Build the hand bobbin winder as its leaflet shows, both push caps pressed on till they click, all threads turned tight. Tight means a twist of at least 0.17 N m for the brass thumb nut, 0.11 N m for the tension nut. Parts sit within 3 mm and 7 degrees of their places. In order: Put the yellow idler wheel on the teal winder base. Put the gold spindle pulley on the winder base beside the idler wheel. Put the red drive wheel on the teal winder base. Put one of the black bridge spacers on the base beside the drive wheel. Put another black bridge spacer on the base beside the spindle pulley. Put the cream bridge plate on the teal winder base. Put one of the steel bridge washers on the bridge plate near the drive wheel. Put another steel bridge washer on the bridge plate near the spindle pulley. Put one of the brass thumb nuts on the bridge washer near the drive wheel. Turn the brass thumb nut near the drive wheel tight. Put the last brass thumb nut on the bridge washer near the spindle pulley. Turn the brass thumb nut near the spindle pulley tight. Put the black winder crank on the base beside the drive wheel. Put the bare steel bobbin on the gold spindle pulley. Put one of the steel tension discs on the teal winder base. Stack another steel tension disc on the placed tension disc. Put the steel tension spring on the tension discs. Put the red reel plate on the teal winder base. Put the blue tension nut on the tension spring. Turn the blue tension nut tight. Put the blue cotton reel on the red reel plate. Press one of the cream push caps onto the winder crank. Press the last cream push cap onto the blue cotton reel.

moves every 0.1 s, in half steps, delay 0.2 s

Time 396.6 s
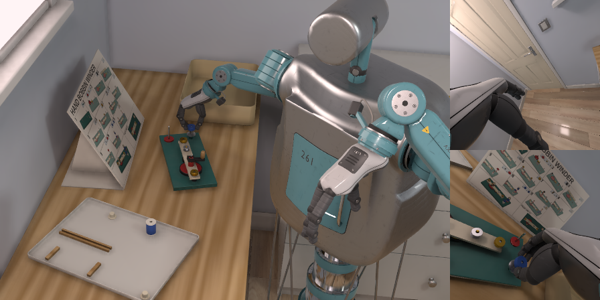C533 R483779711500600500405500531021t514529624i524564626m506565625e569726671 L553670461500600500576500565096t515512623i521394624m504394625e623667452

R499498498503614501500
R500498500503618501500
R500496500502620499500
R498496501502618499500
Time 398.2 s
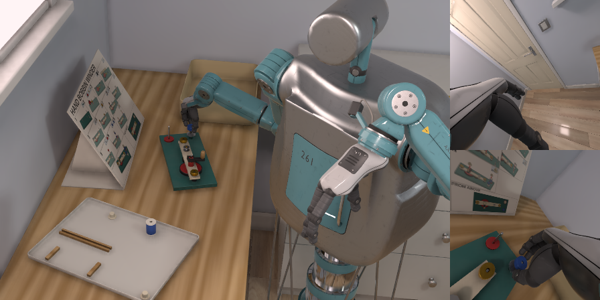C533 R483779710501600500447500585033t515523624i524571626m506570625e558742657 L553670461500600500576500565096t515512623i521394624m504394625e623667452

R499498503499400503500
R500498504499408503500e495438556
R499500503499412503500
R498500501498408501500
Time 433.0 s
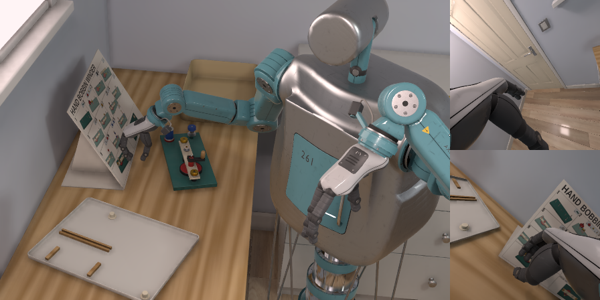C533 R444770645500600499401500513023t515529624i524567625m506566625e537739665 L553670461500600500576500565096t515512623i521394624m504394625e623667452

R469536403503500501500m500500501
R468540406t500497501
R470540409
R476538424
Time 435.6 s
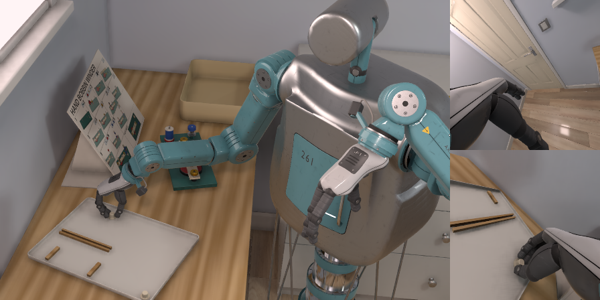C533 R432791607500600501401500512012t515533625i524560625m507560626e520749640 L553670461500600500576500565096t515512623i521394624m504394625e623667452

Ri500495500
Ri500495500
Rt501506499i500499499m500497499
Rt502510497i499498498m499495498
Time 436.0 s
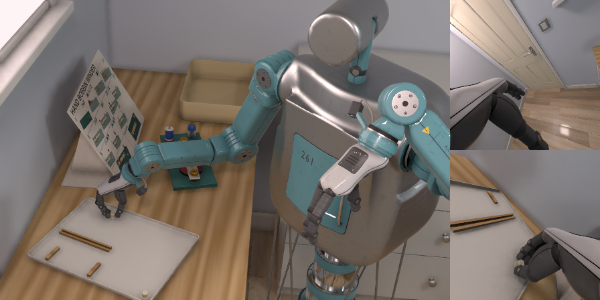C533 R432791607500600501401500512012t514531625i524556626m507560626e520749640 L553670461500600500576500565096t515512623i521394624m504394625e623667452

hold
Rt501510497i499497499
Rt501509497i499495498
Rt501510497i499494498m500496498
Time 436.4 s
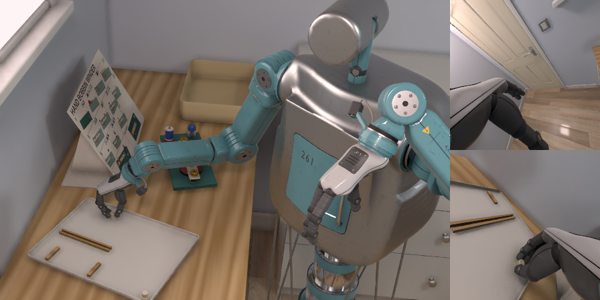C533 R432791607500600501401500512008t515534624i524557625m506557625e520749640 L553670461500600500576500565096t515512623i521394624m504394625e623667452

hold
hold
R500490500m500497499
R503478501
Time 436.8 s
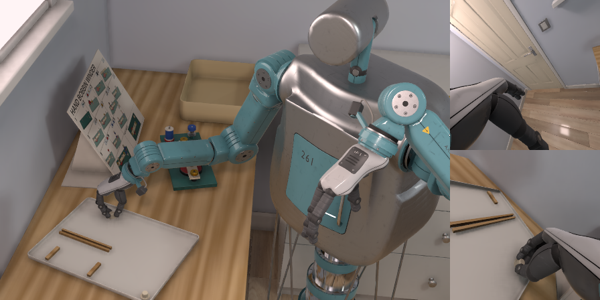C533 R432791607500600501401500512007t515535624i524556625m506557624e520749640 L553670461500600500576500565096t515512623i521394624m504394625e623667452

R511464512
R522454527
R535442542
R544432551t501510497i498493498m500496498
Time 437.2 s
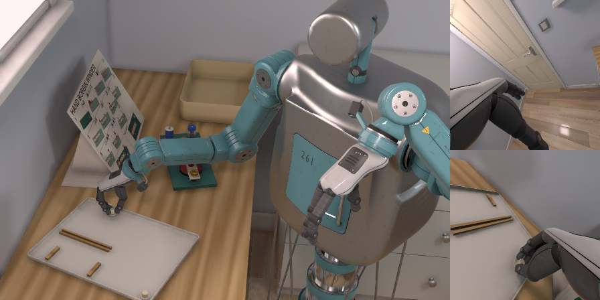C533 R434785608500600501401500512007t515535624i524556625m506557625e521749643 L553670461500600500576500565096t515512623i521394624m504394625e623667452

R550426557t501511497m500495498
R554426559t501513496i498492497
R559438565t501514496
R564456574m500495498
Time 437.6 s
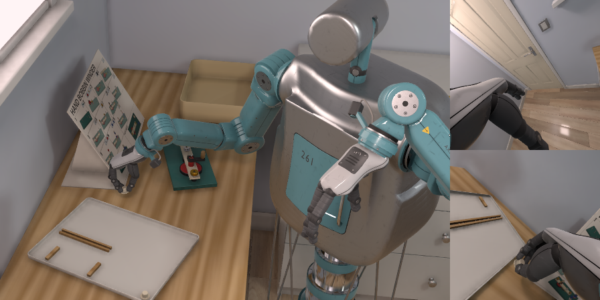C533 R443771619499600500401499512007t515535624i524556625m506557625e528746653 L553670461500600500576500565096t515512623i521394624m504394625e623667452

R570478580i498492497
R572494583
R574500583
R574504583
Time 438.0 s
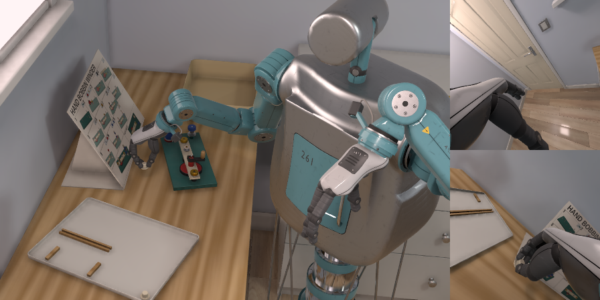C533 R457763635500600500401500512006t514535624i524556625m507557625e545741662 L553670461500600500576500565096t515512623i521394624m504394625e623667452

R572510583
R571516582
R569520578
R564522574
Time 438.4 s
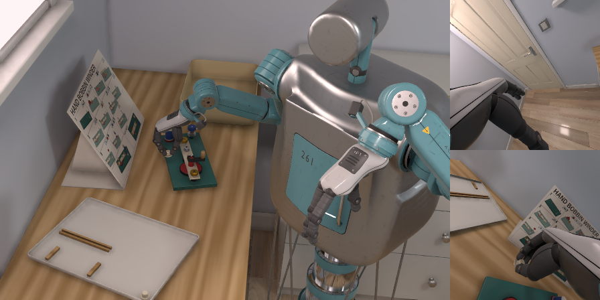C533 R472764652500600500401500512006t514535624i524556625m507557625e568733664 L553670461500600500576500565096t515512623i521394624m504394625e623667452

R550526557
R532526537
R514516517
Rt502508497i499494498m500496498
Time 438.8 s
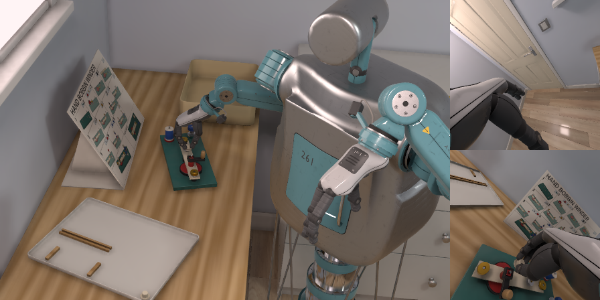C533 R484769665500600500401500512006t514535624i524556625m507557625e581726662 L553670461500600500576500565096t515512623i521394624m504394625e623667452

hold
R500500500
hold
hold
